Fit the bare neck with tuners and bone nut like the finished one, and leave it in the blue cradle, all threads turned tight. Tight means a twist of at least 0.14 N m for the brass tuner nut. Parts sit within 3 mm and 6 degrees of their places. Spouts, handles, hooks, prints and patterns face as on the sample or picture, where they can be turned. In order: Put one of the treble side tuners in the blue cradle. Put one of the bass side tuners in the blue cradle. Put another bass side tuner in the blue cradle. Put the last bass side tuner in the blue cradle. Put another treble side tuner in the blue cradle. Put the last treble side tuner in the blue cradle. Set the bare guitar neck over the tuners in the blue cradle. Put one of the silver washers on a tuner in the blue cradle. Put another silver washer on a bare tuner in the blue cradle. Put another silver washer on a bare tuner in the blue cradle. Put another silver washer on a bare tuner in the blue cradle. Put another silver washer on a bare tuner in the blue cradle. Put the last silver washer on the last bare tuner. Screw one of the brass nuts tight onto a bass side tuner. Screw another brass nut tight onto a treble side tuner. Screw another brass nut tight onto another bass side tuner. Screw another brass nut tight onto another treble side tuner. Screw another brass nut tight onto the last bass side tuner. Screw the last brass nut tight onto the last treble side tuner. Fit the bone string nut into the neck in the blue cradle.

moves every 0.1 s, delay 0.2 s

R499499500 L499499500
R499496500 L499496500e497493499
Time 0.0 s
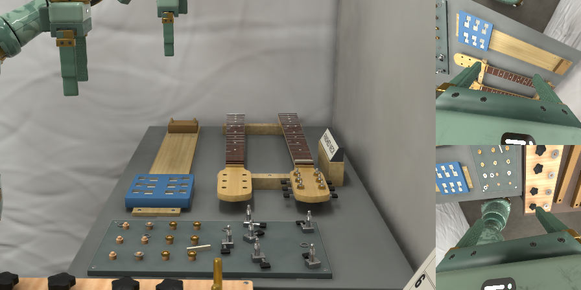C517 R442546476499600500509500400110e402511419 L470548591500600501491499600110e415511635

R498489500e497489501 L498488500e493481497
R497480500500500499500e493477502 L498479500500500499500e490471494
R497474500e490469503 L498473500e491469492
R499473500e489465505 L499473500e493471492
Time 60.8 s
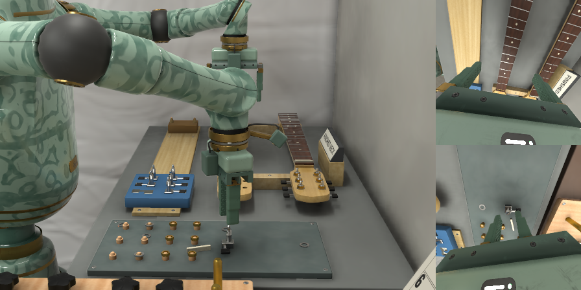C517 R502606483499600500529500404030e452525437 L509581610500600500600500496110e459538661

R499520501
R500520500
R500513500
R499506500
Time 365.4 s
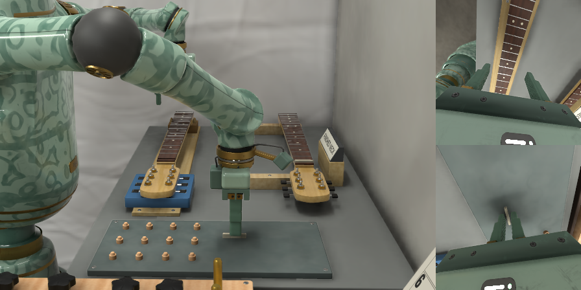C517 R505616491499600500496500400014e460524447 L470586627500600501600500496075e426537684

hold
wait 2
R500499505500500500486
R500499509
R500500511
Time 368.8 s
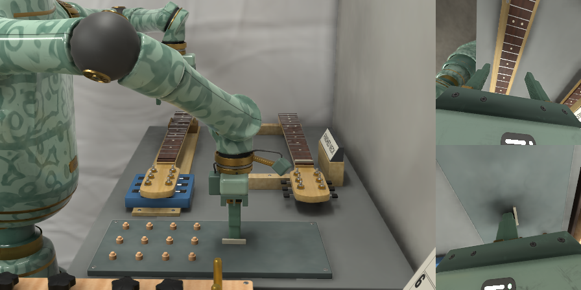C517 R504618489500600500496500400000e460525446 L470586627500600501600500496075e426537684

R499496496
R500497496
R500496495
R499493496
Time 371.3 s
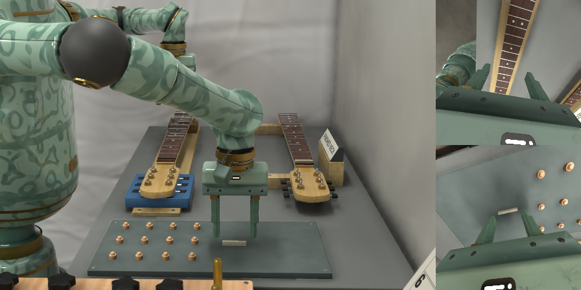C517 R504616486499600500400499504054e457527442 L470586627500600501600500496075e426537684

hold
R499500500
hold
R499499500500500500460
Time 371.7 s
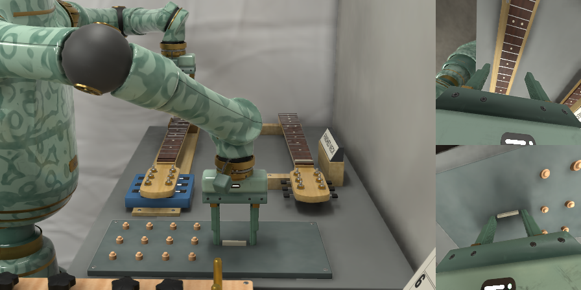C517 R504619486500600500400500504054e457529443 L470586627500600501600500496075e426537684

R500500500500500500460
R500500500500500500460
R500500500500500500490
R499500500500500500490
R499500500500500500490
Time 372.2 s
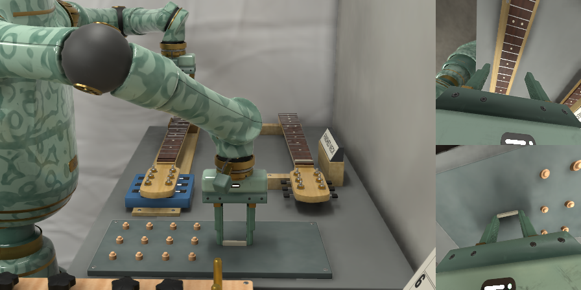C517 R504619486500600500400500504041e457529443 L470586627500600501600500496075e426537684

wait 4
R500498500508500500500
R500496500516500500500
R500496498521500499500
R499497498521500499500
R500497499520500499500
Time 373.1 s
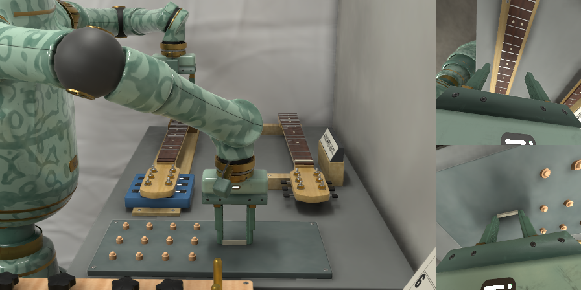C517 R504618486500599510400499504041e454531439 L470587627500600501600500496075e426537684

R500497500520500499500
R500498499520500499500
R500498498521500499500
R499498498521500500500
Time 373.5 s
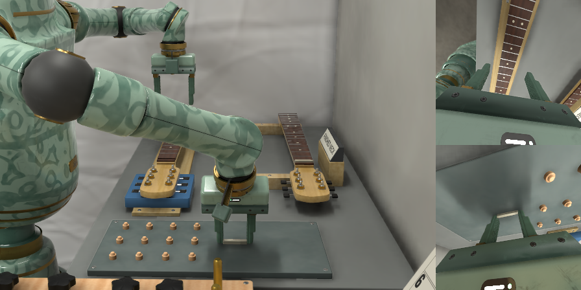C517 R504617486501592539400500504041e446537431 L470586627500600501600500496075e426537684

R499498499520500500500
R499499499520500499500
R500500499519500499500
R500501499512500499500
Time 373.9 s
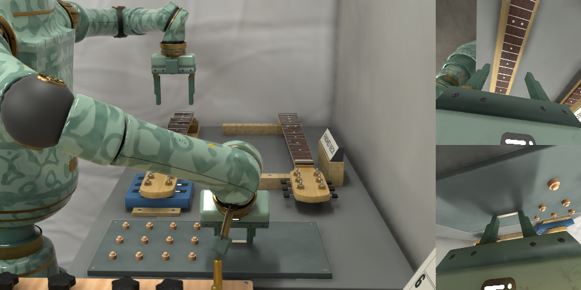C517 R504616485502577564400499504041e441544428 L470586627500600501600500496075e426537684

R500501500505500499513
R499500501
hold
hold
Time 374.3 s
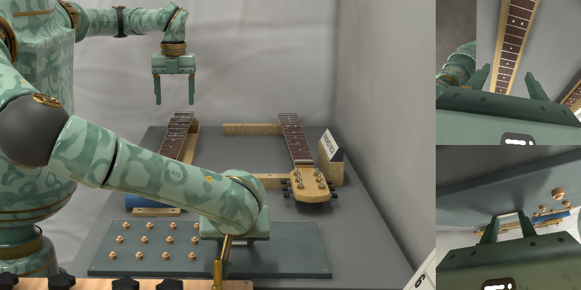C517 R504616485503564577400500504050e439550428 L470586627500600501600500496075e426537684

hold
R500497500
R500494500498500501500
R499494501492500501500
R499496502485500500500
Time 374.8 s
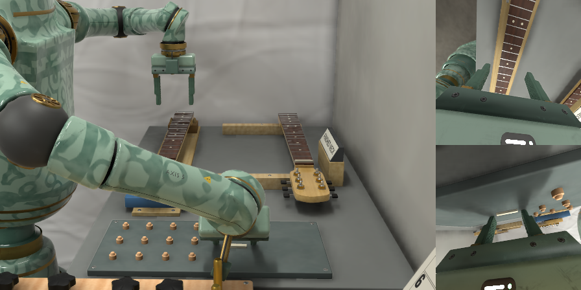C517 R504616485503564577400500504054e439549428 L470586627500600501600500496075e426537684

R500496502480500500500
R500496501479500501500
R500496501480500501500
R500496500480500501500e514478508
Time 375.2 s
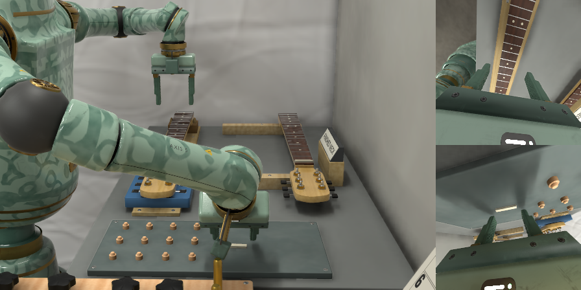C517 R504614486502577564400500504054e440544427 L470586627500600501600500496075e426537684

R500496499480500501500e515477510
R500496499479500501500
R499497499479500500500
R499497498480500500500
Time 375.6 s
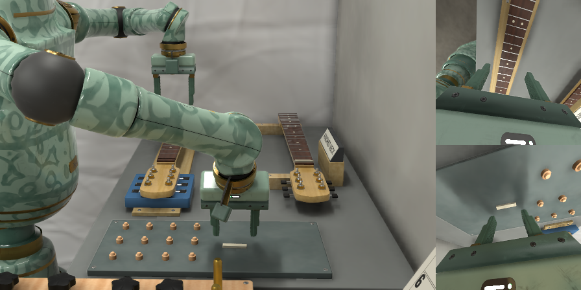C517 R504613485501592539400499504054e445535430 L470587627500600501600500496075e426537684

R500496497480500501500
R500496498481500501500
R500497499488500501500
hold
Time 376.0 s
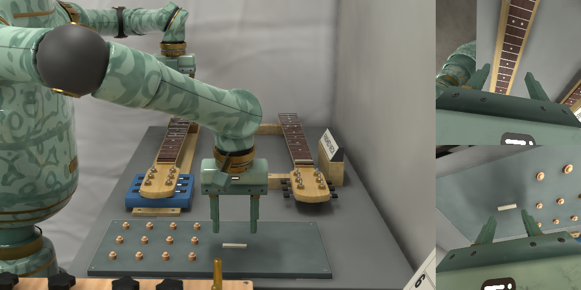C517 R504612485500599511400500504054e452527437 L470586627500600501600500496075e426537684

R499499499499500500500
hold
hold
R500507501500501500500
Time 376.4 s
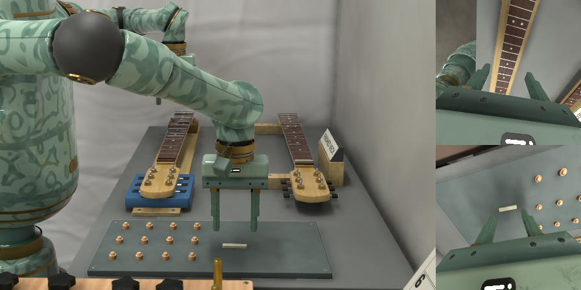C517 R504611484500600500400500504054e455525440 L470586627500600501600500496075e426537684

R500514500500502500500
R500517500
R500515500
R499511500
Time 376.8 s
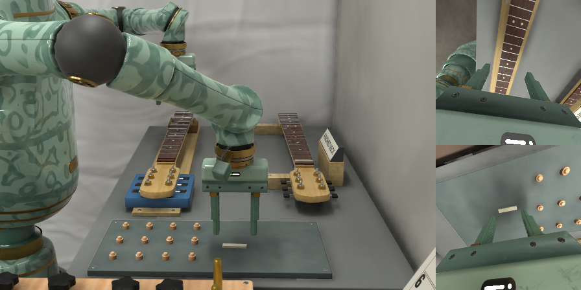C517 R504614484500600500400500506054e456527441 L470586627500600501600500496075e426537684

R499506500
hold
hold
R500500500500500500460
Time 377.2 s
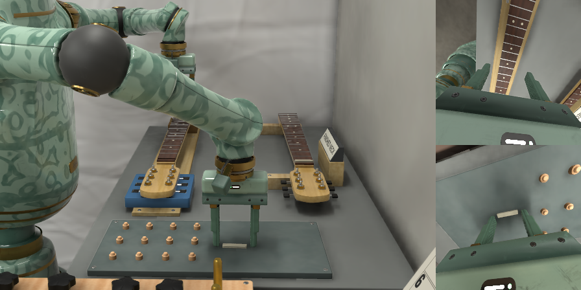C517 R504619484500600500400500506054e457529442 L470586627500600501600500496075e426537684

R500500500500500500460
R500500500500500500460
R500500500501500500490
R500500500501500500490
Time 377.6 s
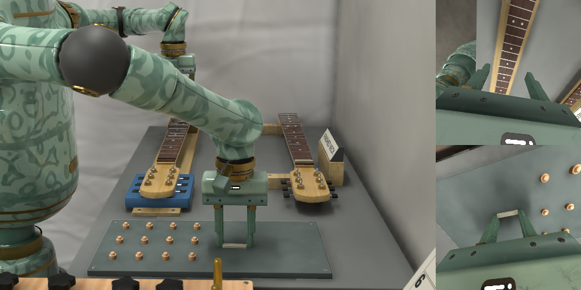C517 R504619484499600500400499506042e457529442 L470586627500600501600500496075e426537684

R499500500500500500490
hold
hold
hold
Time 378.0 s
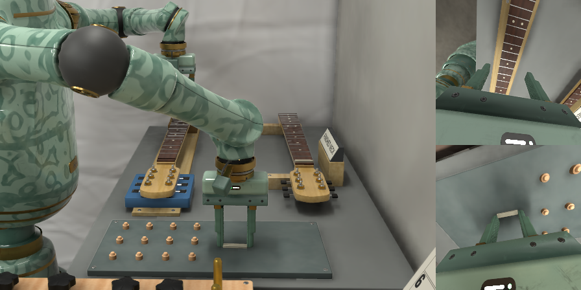C517 R504619484500600500400500506041e457529442 L470586627500600501600500496075e426537684

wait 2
R500484499
R499467500
R493456506
R485458514
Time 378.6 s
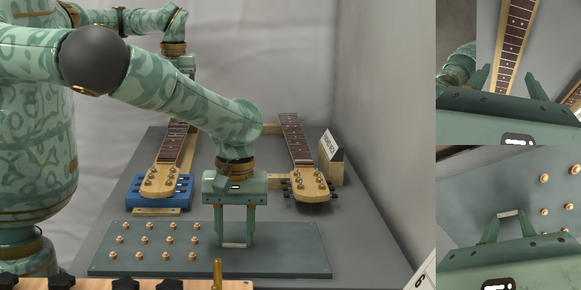C517 R504617484500600500400500506041e456528441 L470587627500600501600500496075e426537684

R476469524
R469483532
R464493537
R463498538500499500500
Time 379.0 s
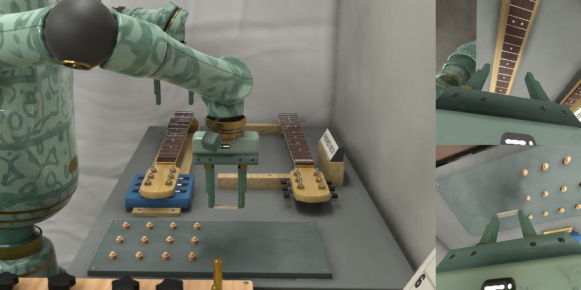C517 R499601490500600500400500506041e453519439 L470586627500600501600500496075e426537684

R462500538
R462500538e512498517
R462500538501499501500e514497522
R463501537e515501524
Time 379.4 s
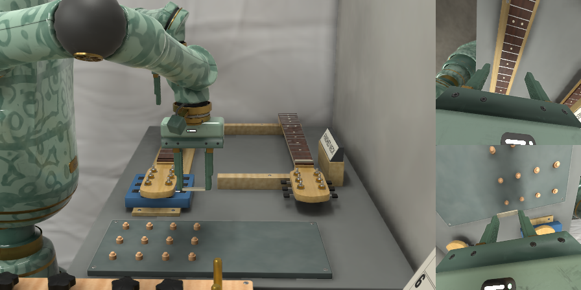C517 R484599505500600500400500505041e456518443 L470586627500600501600500496075e426537684

R467503533e515505526
R474505527502499500500
R484506518508499500500
R494504510516500500500
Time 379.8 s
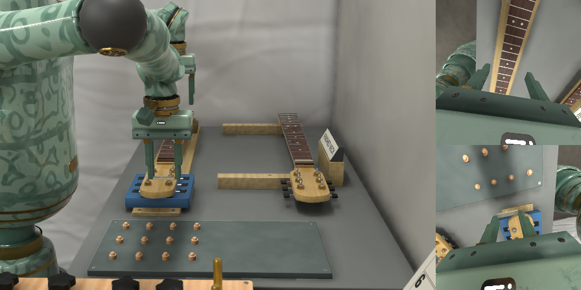C517 R469600520500600500400500504041e463518453 L470586627500600501600500496075e426537684

R500503505520500500500
R501503503520500499500
R500502504520500499500
R499502505520500499500
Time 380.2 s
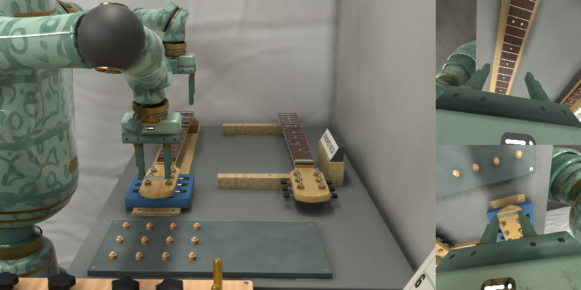C517 R465602526500598518400499504041e460524447 L470586627500600501600500496075e426537684

R500502505520500499500
R500501504520500499500
R500501504520500499500
R499501504520500500500
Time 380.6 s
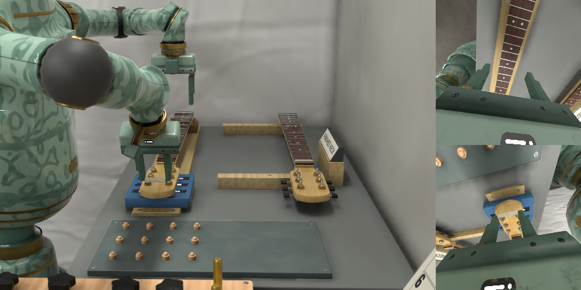C517 R465603528501589545400499504041e451534435 L470586627500600501600500496075e426537684

R499500504520500500500
R500500504520500500500
R500500503520500499500
R500499503520500499500
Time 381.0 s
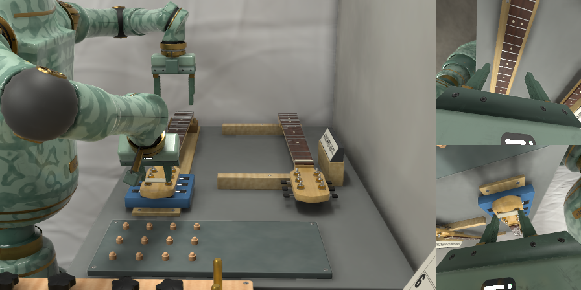C517 R465603530502573568400499503041e440542427 L470586627500600501600500496075e426537684

R500499503520500499500
R500500503520500499500
R500500503520500499500
R500501502520501499500
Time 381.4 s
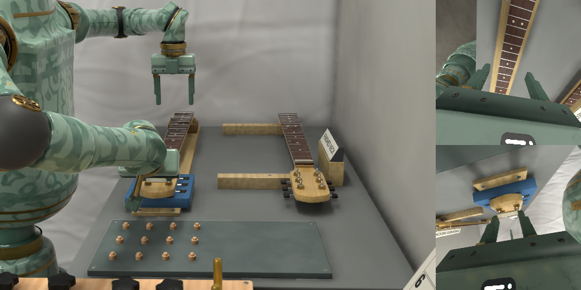C517 R466603531503551586400499503041e432550423 L470586627500600501600500496075e426537684

R499505501515501499500
R499509500509500500500
R499508501
hold
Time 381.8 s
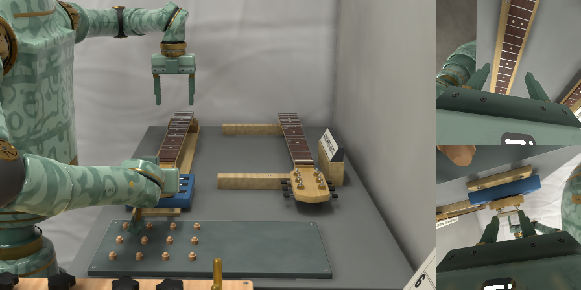C517 R466604532504527596400499505041e423564424 L470586627500600501600500496075e426537684

R499501501
hold
hold
R500500500500500500513
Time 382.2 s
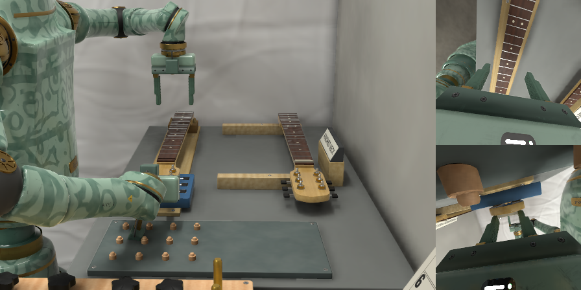C517 R466606532504524597400499504041e422566425 L470586627500600501600500496075e426537684

hold
hold
hold
R499498499
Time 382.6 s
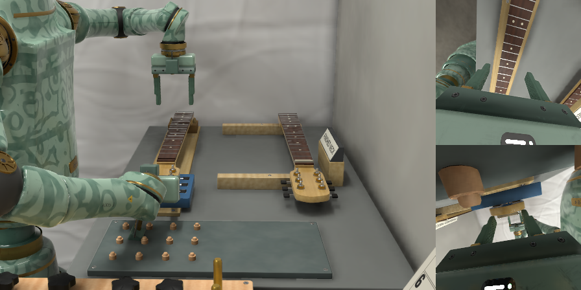C517 R466606532504524597400499504054e422566425 L470586627500600501600500496075e426537684

R499493493499500500500
R499488487497500500500
R499488488491500500500
R499491493484500500500
R500493497481500501500
